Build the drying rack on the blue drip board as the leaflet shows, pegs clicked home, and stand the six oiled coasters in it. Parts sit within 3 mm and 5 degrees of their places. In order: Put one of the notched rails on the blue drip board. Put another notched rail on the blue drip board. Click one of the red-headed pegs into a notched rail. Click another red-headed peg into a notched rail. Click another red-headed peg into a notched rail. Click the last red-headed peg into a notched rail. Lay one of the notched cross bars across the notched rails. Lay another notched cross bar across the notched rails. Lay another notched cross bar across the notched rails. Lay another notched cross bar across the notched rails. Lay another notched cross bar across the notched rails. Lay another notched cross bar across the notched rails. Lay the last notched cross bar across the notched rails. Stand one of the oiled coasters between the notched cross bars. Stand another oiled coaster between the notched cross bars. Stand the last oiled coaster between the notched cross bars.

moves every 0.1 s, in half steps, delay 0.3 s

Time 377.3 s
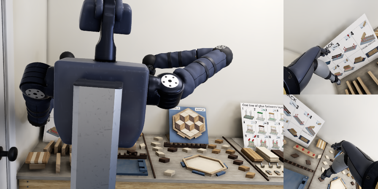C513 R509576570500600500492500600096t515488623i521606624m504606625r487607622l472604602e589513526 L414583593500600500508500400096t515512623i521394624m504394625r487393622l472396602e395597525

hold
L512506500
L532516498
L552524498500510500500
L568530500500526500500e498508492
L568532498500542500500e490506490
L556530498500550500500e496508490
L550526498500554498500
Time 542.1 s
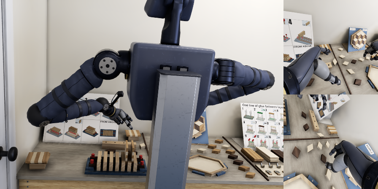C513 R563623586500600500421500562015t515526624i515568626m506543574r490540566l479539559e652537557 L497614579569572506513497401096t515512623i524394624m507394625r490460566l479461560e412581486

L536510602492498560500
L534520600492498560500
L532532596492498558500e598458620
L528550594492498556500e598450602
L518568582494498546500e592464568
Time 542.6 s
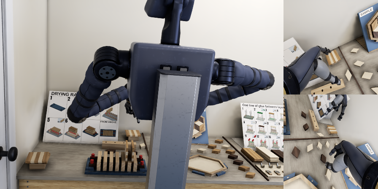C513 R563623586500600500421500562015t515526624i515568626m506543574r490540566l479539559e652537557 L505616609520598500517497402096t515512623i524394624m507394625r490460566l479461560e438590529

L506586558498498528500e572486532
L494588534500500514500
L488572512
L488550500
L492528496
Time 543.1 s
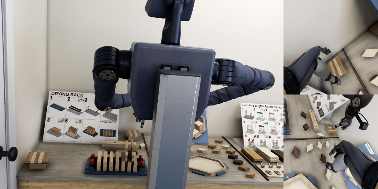C513 R563624586500600500421500562015t515526624i515568626m506543574r490540566l479539559e652537557 L509632630479598494520498402096t515512623i524394624m507394625r490460566l479461560e463581553

hold
L500504498
hold
hold
hold
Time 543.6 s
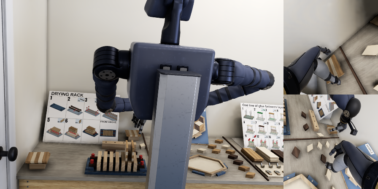C513 R563623586500600500421500562015t515526624i515568626m506543574r490540566l479539559e652537557 L507641631478597494519498402096t515512623i524394624m507394625r490460566l479461560e466582552

hold
hold
hold
hold
L498500500
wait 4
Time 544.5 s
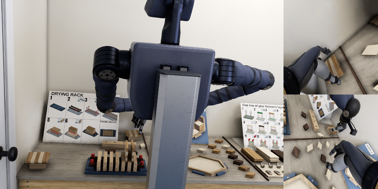C513 R563623586500600500421500562015t515526624i515568626m506543574r490540566l479539559e652537557 L507641631479597494519498402096t515512623i524394624m507394625r490460566l479461560e466583552

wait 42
L496514500500498500500
L494526500t500490502i500508502m499504500
L496524498t500489502i500509501m499505500
L496516498i500508501
L498508498t500494500i500504500m500505500
L498504500t499500500i500499500m500505500
Lm500505500
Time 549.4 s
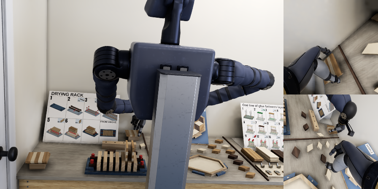C513 R563623586500600500421500562015t515526624i515568626m506543574r490540566l479539559e652537557 L506645631479597494520498402092t515506624i524401626m506397625r490460566l479461560e467583551

Lm500505500
L500500500t500493501i500504501m500501500
Lt501484501i500507501m500504500r500500498l500500498
Lt501477501i499511501m500507500r500500497
L500496498t501478501m500509500l501500497
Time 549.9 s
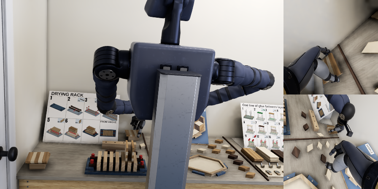C513 R563623586500600500421500562015t515526624i515568626m506543574r490540566l479539559e652537557 L506646631479597494520498402088t515505624i524401625m506403625r490460566l479461560e467584551

L498478496498500494500i499512501m500511500r500500497
L494460488496500484500r500500497l501500498
L482448462492500466500l500500498
L472442432492500452500m500510500r500500497l500500498e392518446
L466444410494496446500e384522424
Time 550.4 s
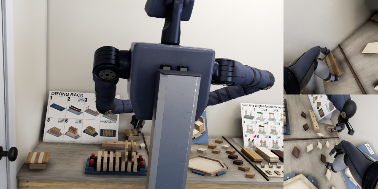C513 R563623586500600500421500562015t515526624i515568626m506543574r490540566l479539559e652537557 L506643630482598493520497402084t515501624i523403625m506403625r490460562l479460557e466584550

L464452396496494446500r500499497l500499498e392522404
L466458390500492450500
L470464390502490454500
L470470388504490458500r499499498l500499498
L470472386508490462500
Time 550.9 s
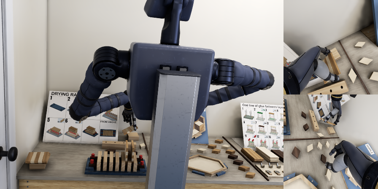C513 R563623586500600500421500562015t515526624i515568626m506543574r490540566l479539559e652537557 L500629608527596490518484403084t515502624i524403625m506403625r491460559l479460553e439589533

L470474384510490466500e424462360
L470478386512492468500
L474482392514496470500r500498499
L478486400514496472500e448412390
L482490408512498474500
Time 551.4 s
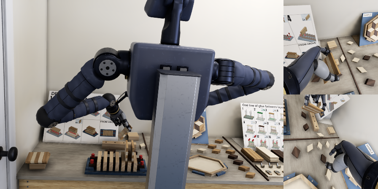C513 R563623586500600500421500562015t515526624i515568626m506543574r490540566l479539559e652537557 L493620577560580501522485404084t515502624i524403625m506403625r490459556l478459551e417586496

L484494416512502476500
L484498420512504478500
L486506416512506474500
L488514408514510466500
L492522424514510468500
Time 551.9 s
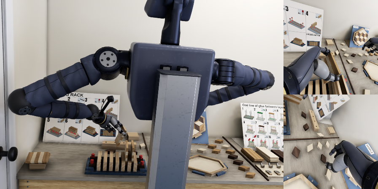C513 R563623586500600500421500562015t515526624i515568626m506543574r490540566l479539559e652537557 L488616551577563511520493402084t515502624i524403625m506403625r490457556l478459551e405564466

L500530458510506478500
L504526484504504488500
L504512496
L502504500500502498500
hold
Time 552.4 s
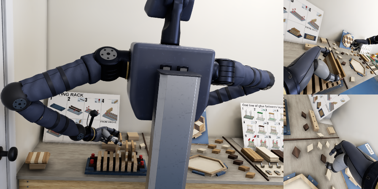C513 R563623586500600500421500562015t515526624i515568626m506543574r490540566l479539559e652537557 L487620533591541511512500401084t515502624i524403625m506403625r490457556l478459551e407556453

hold
hold
hold
L518506502500500510500
L534510502500502518500
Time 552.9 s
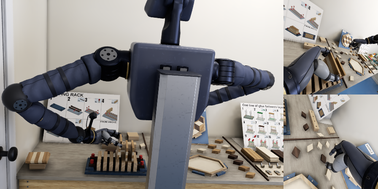C513 R563623586500600500421500562015t515526624i515568626m506543574r490540566l479539559e652537557 L487621533591539510511500401084t515502624i524403625m506403625r490457556l478459551e407557454

L526508502500502514500
L512506500
L506506500
L502506502
L496508500502500492500
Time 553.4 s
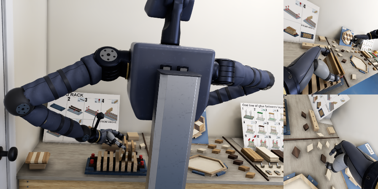C513 R563623586500600500421500562015t515526624i515568626m506543574r490540566l479539559e652537557 L492623533588547509510501401084t515502624i524403625m506403625r490457556l478459551e409560453

L490512498502500484500
L484516498502500478500
L480518498504500474500
L484518498504500478500
L490516498502500486500
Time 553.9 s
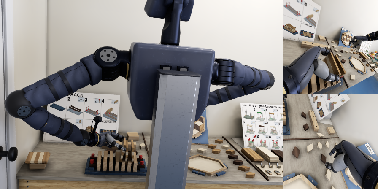C513 R563623586500600500421500562015t515526624i515568626m506543574r490540566l479539559e652537557 L491626533591540510510501401084t515502624i524403625m506403625r490457556l478459551e410562454

L496510498500500494500
hold
hold
Lt500490501i500506501m500505500
Lt499500500i499500500m499500500
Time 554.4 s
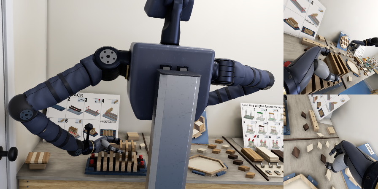C513 R563623586500600500421500562015t515526624i515568626m506543574r490540566l479539559e652537557 L488629533596526510510502401084t516502624i524403625m506403625r490457556l478459551e410566457

Lt500502500i500498500m500498500
Lt500502500i500497500m500497500
Lt500503500i500496500m500496500
Lt500507499i500494499m500493500r500501502l500501502
Lt500507499i500495499r500504503l500501504
Lr500502506l500501503
Lr500501504l501501505
Lr500500503
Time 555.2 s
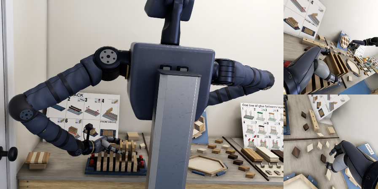C513 R563623586500600500421500562015t515526624i515568626m506543574r490540566l479539559e652537557 L488629533596527510510501401096t516509624i524396624m506396625r490458557l478459552e410566457

Lr500499504l501501504
hold
Lr500500502
L498498500r500500502l500500501
L488494502
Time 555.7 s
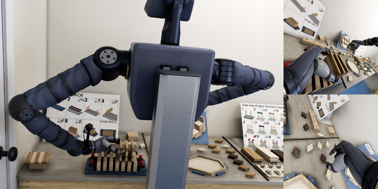C513 R563623586500600500421500562015t515526624i515568626m506543574r490540566l479539559e652537557 L488629533596527510510501401096t515512623i524394624m506394625r490459563l479461558e410566457

L474486504502500502500r500500501
L454478512508498512500
L434474526518496526500
L418476530524494538500e490456480
L404480522528490544500e502456462
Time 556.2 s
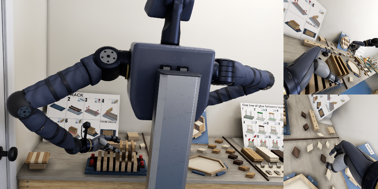C513 R563623586500600500421500562015t515526624i515568626m506543574r490540566l479539559e652537557 L484627534595528511511503401096t516512623i524394624m506394625r490459566l479461560e409564457

L396486510528486546500
L394490500524480548500
L406494494518480544500e550492424
L428496492508484534500e568516422
L442500492502486526500e570528436
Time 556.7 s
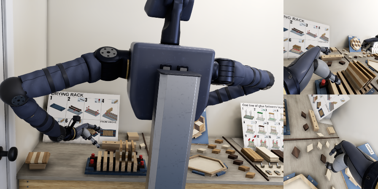C513 R563623586500600500421500562015t515526624i515568626m506543574r490540566l479539559e652537557 L458622540576558529513531406096t516512623i524394624m506394625r490459566l479461560e407551450

L448500492500486524500e560524454
L442502492498486524500e554520462
L430504488492484530500e554518464
L420506484486480536500e552516468
L426508480482482536500e538510478
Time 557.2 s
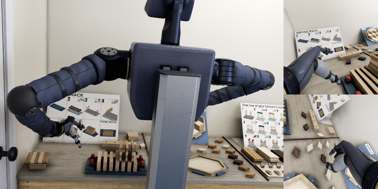C513 R563623586500600500421500562015t515526624i515568626m506543574r490540566l479539559e652537557 L438622538551575542515540410096t516512623i524394624m506394625r490459566l479461560e423553432

L436508482478484532500e520502488
L442510482476486528500e508498494
L444512480474488528500e506504498
L448514478472490530500e522528500
L448518474468490530500e544558506
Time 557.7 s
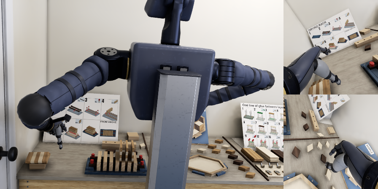C513 R563623586500600500421500562015t515526624i515568626m506543574r490540566l479539559e652537557 L417625533518592534519530407096t516512623i524394624m506394625r490459566l479461560e434557426

L448526464464490532500e560580514
L452534456462492534500e564584522
L470536462470496524500e556566520
L486532472482498514500e546544516
L494520484492500508500e534530512
